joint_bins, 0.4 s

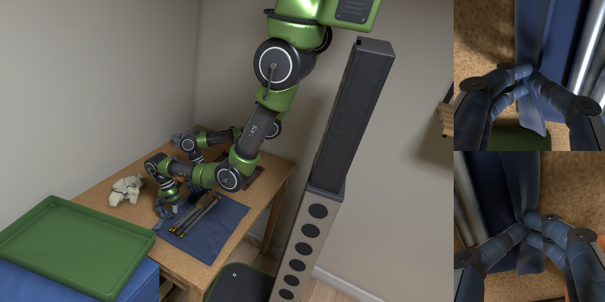R joints -24 7 68 17 -104 32, 407 -49 37, 11 -2 -99, 99 -13 11, 0, tips 0 -12 145, 12 3 146, -12 4 147. L joints -10 6 69 1 -110 2, 431 157 38, 10 -2 -99, -99 13 -10, 0, tips 0 7 146, 12 -5 147, -12 -6 147. Torso joints 816. Base. Camera -36 956 939, 25 -81 -52, -92 -37 13

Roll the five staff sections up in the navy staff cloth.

121 112 166 126 118 140 0 128 128 128 128 128 128 128 128 128 128 110 168 129 118 128 0 128 128 128 128 128 128 128 128 128 128 128 128 128
